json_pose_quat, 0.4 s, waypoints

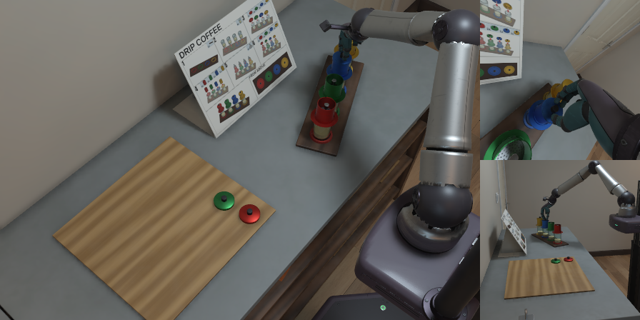R 562 -439 1040, 0 0 -100, 61 -79 0, 21, tips 15 28 124, 24 65 126, 6 64 125, -10 41 60, -21 40 55. Base. Camera -11 747 2180, 39 -46 -80, -76 -65 0
{"arm": {"position": [0.562, -0.439, 1.040], "rotation": [0.000, 0.947, 0.321, 0.000], "gripper": 0.021, "thumb": [0.015, 0.028, 0.124], "index": [0.024, 0.065, 0.126], "middle": [0.006, 0.064, 0.125], "ring": [-0.010, 0.041, 0.060], "little": [-0.021, 0.040, 0.055]}, "base": [0.000, 0.000, 0.000]}

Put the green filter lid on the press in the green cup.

{"arm": {"position": [0.562, -0.437, 1.072], "rotation": [0.003, 0.945, 0.327, 0.001], "gripper": 0.024, "thumb": [0.015, 0.027, 0.124], "index": [0.024, 0.066, 0.126], "middle": [0.006, 0.067, 0.125], "ring": [-0.010, 0.040, 0.064], "little": [-0.022, 0.040, 0.058]}}
